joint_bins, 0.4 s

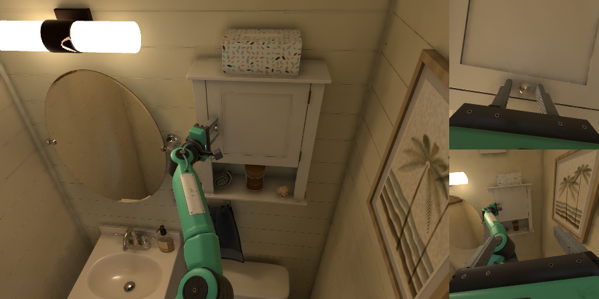R joints 143 45 -62 126 84 -71 -115, 330 -61 1818, 80 59 -7, 60 -80 9, 110. L joints 117 -17 91 84 144 44 15, 756 576 1712, 90 44 0, 0 -1 -100, 46. Torso joints 905. Camera 268 -145 2295, 46 64 -62, 79 -61 -3

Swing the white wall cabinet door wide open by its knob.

128 128 128 128 128 128 128 255 127 129 128 126 128 127 129 107 128
